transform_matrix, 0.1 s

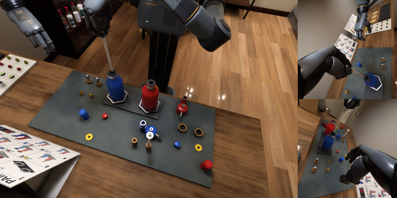R 532 -381 307, 0 0 -100, 51 86 0, 54, tips 17 11 124, 27 82 125, 6 82 125, -13 41 66. L 507 -122 412, 3 1 -100, -72 70 -2, 1, tips 17 -37 123, 24 -55 124, 6 -55 124, -13 -42 59. Base. Camera 910 147 704, -54 -13 -83, -28 96 4
right matrix: -0.862 0.507 0.000 0.532 0.507 0.862 -0.002 -0.381 -0.001 -0.001 -1.000 0.307; gripper: 0.054; thumb: 0.017 0.011 0.124; index: 0.027 0.082 0.125; middle: 0.006 0.082 0.125; ring: -0.013 0.041 0.066
left matrix: -0.697 -0.717 0.028 0.507 -0.717 0.697 0.007 -0.122 -0.024 -0.016 -1.000 0.412; gripper: 0.001; thumb: 0.017 -0.037 0.123; index: 0.024 -0.055 0.124; middle: 0.006 -0.055 0.124; ring: -0.013 -0.042 0.059
base: 0.000 0.000 0.000

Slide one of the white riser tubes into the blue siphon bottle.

right gripper: 0.055; index: 0.027 0.083 0.125
left matrix: -0.697 -0.717 0.022 0.507 -0.717 0.697 -0.012 -0.121 -0.007 -0.024 -1.000 0.405; gripper: 0.000; thumb: 0.018 -0.042 0.122; index: 0.024 -0.052 0.124; middle: 0.006 -0.052 0.123
